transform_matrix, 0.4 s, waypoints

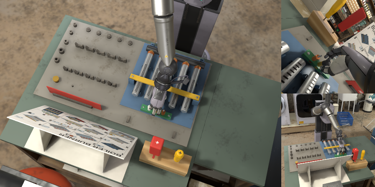R 589 2 72, 2 -3 -100, 100 0 2, 26, tips 12 20 104, 20 58 105, 5 59 105, -9 34 55. Base. Camera 1070 61 1344, -37 -11 -92, -33 94 3
matrix: -0.003 1.000 0.022 0.589 0.999 0.004 -0.031 0.002 -0.031 0.022 -0.999 0.072; gripper: 0.026; thumb: 0.012 0.020 0.104; index: 0.020 0.058 0.105; middle: 0.005 0.059 0.105; ring: -0.009 0.034 0.055
base: 0.000 0.000 0.000

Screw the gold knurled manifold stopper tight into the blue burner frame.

matrix: -0.003 1.000 0.022 0.589 1.000 0.004 -0.031 0.002 -0.031 0.022 -0.999 0.101; ring: -0.009 0.034 0.056
